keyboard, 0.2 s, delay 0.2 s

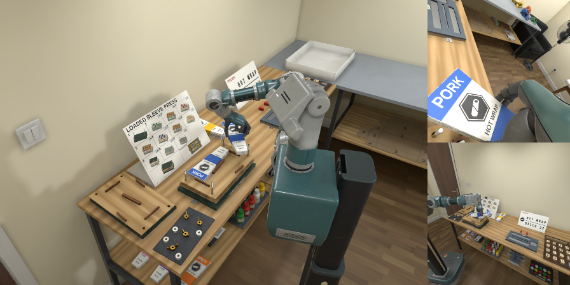R 99 880 1199, 0 100 0, 99 0 17, 66, tips 14 7 124, 24 88 126, 6 87 125, -10 43 56, -22 42 51. Base. Camera 1062, 0 61 79, 100 0 0

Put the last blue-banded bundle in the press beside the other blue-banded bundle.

> a26 f2 s39 e7 x15
